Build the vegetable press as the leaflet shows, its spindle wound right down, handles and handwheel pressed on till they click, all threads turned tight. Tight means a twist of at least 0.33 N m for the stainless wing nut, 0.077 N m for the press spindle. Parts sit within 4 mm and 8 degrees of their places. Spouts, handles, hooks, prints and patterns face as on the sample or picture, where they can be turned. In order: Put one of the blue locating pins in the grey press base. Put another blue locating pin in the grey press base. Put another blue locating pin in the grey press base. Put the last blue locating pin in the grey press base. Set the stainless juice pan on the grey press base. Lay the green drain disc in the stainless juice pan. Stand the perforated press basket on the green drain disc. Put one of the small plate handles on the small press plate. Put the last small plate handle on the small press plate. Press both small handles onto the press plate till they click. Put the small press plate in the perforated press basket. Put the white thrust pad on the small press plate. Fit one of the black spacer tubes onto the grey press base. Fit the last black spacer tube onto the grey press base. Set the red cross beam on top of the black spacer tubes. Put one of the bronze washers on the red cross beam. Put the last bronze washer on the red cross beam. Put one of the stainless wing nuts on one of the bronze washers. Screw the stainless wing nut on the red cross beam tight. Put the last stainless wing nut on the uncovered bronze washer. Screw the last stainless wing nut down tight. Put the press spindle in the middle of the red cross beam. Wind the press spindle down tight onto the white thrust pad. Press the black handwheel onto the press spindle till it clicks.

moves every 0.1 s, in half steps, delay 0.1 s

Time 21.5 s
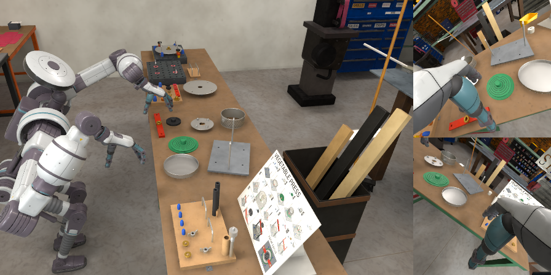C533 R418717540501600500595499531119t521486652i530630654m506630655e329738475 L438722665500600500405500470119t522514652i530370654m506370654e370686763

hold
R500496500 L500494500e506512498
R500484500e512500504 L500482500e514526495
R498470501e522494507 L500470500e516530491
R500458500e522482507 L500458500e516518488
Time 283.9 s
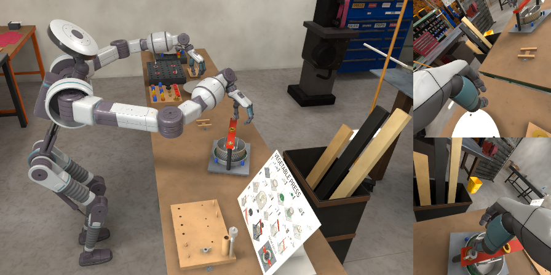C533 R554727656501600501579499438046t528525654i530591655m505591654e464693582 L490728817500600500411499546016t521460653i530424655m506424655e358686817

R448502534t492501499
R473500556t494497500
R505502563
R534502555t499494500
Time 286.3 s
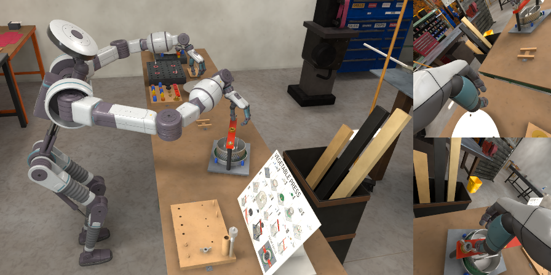C533 R551727655501600500579500439047t519524653i530591655m505591654e463694578 L490728816500600501411499546016t521460653i530424655m506424655e358686817

R498484501
R499472506500498500500t502501500i500497500m501498500
R494472516500490500500t501505500i500494500m501495500
R488482531500480500500i500494500
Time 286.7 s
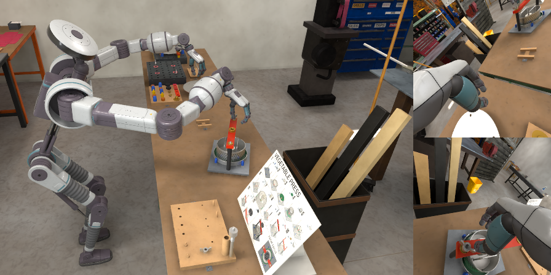C533 R551724655501600500580500440046t521523653i530590655m506590654e463693578 L490728817500600501411499546016t521460653i530424655m506424655e358686817

R483488542500472500500t500505500i500495500m500495500
R480494548500470500500t500503500e499492496
R483496542500474500500t500503500e500498500
R488498531500472500500t500504500i500496499m500499500e498502494
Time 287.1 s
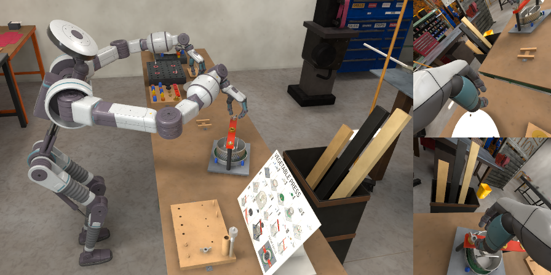C533 R547722664501600500590499457035t522529653i530584655m506584654e463691578 L490728816500600501411499546016t521460653i530424655m506424655e358686817

R493500517501452502500t499500500i500500499e489504464
R495502503501430502500t500501500i500499500e482506437
R497500495503418500500i500502500
R499498496503414500500
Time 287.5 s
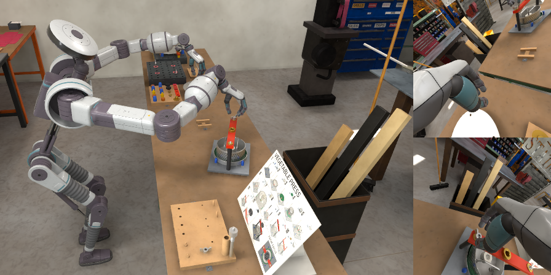C533 R545722667500600499600499494032t521531653i530583654m506584654e462692573 L490728817500600500411499546016t521460653i530424655m506424655e358686817

R500498497503414500500
R499500498503416500500e484510460
R499502498503416500500
R499498496503416500500
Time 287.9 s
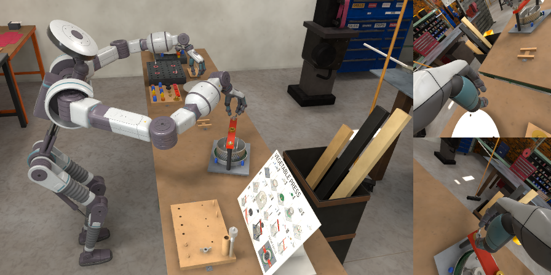C533 R544721667501600499585500553032t521532653i530584654m506584654e458695562 L490728817500600501411499546016t521460653i530424655m506424655e358686817

R499502496503416500500
R500502497501416502500
R502502499501414502500
R502500499501414502500e523494564
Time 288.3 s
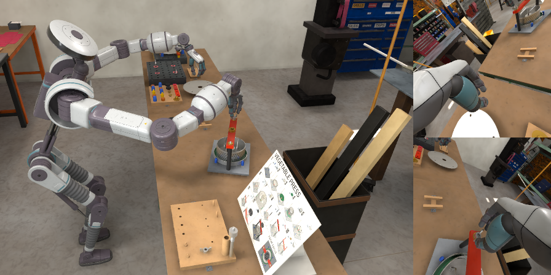C533 R544721666502600500539500592032t522532653i530584654m506584654e459697564 L490728816500600501411499546016t521460653i530424655m506424655e358686817

R502502499500414503500
R500498497500416503500
R500500500500416503500
R500504500498424501500
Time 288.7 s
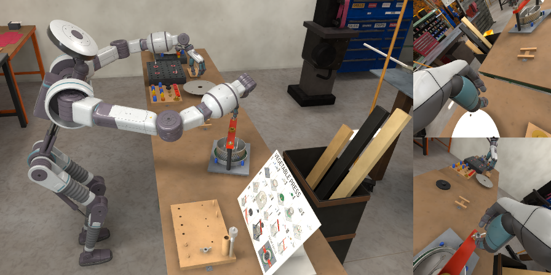C533 R545721666501600501479499598032t522532653i530584654m506584654e463696579 L490728816500600501411499546016t521460653i530424655m506424655e358686817

R498514501498452501500
R500526500
R500532497
R500528497
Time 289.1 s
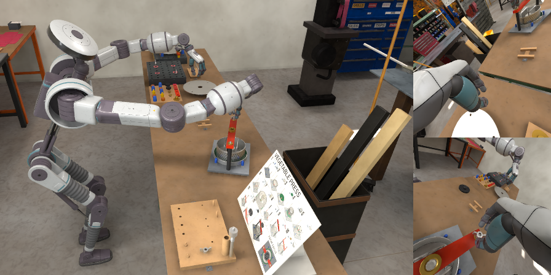C533 R545725666501600501453500588032t522532653i530584654m506584654e466693594 L490728817500600500411499546016t521460653i530424655m506424655e358686817

R499516498498500501500
hold
hold
Rt500502500i500499500m500498500
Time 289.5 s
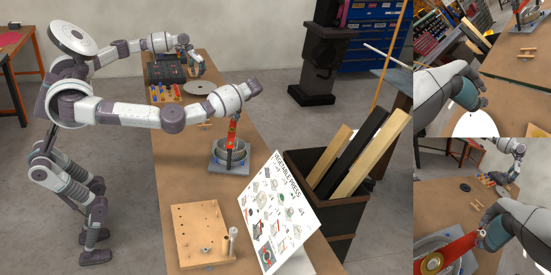C533 R545728666500600500452500588032t522532653i530584654m506584654e466695594 L490728816500600501411499546016t521460653i530424655m506424655e358686817

Rt500505500i500496500m500495500
hold
Rt500504500i500496500m500495500
Rt500504500i500496500m500495500
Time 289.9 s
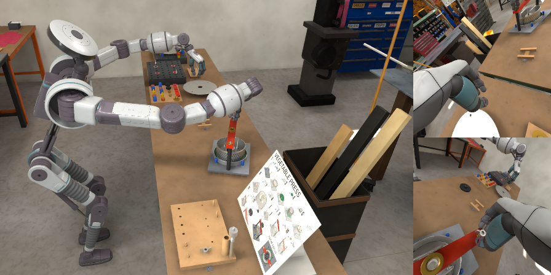C533 R545728665500600500453500588024t522536653i530580654m506579654e466695594 L490728816500600501411499546016t521460653i530424655m506424655e358686817

Rm500495500
Rt500504500i500496500m500495500
Rt500504500i500496500m500495500
Rt500504500i500496500m499500500
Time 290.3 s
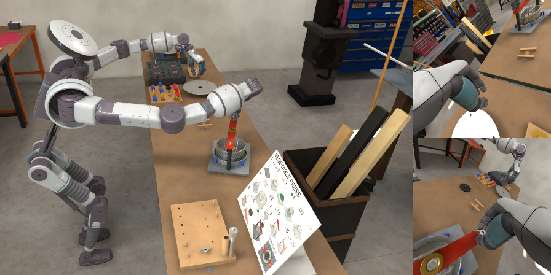C533 R545728666500600500453500588015t522540653i530576654m506574655e466695594 L490728817500600501411499546016t521460653i530424655m506424655e358686817

Rt499499500i500496500m500501499
Ri500496500m500501499
Rt500502500i499500500m500498500
Rt501511497i499495498m500495499
Rt502518495i499491496m500493498
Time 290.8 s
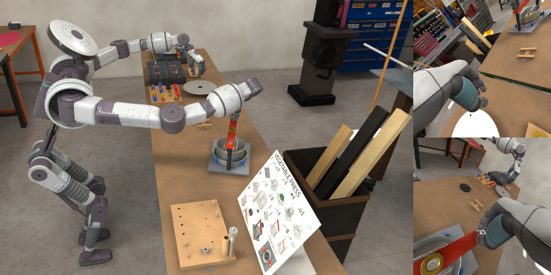C533 R545728666500600500453500588014t521540653i530573655m506575654e466695594 L490728817500600501411499546016t521460653i530424655m506424655e358686817

R502502499500506500500t501515496i500492497e498498487
R501500502500532500500t501516495i500491497e491512450
R501500502500558500500t501518494i500490496m501493497
R500500500502570499500t501519493i500489496
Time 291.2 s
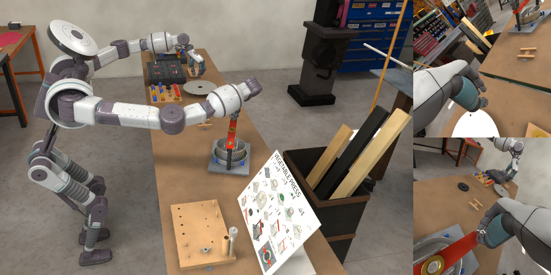C533 R544728666500600499461501592010t522542653i530572654m505573655e465695590 L490728817500600500411499546016t521460653i530424655m506424655e358686817

R498500501502572499500t501521492i499487495m501492496e477518406
R500500503502572499500t501522492i499487495
R500500503502572499500
R500500503502572499500
